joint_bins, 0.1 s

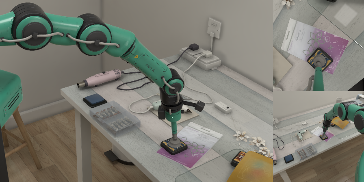R joints 57 82 11 41 7 36 -152, 412 -497 768, 16 -11 -98, -99 -1 -16, 0. Torso joints 808. Camera -827 -543 1702, 85 13 -51, 17 -99 3

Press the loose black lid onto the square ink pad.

128 119 130 134 128 128 128 0 128
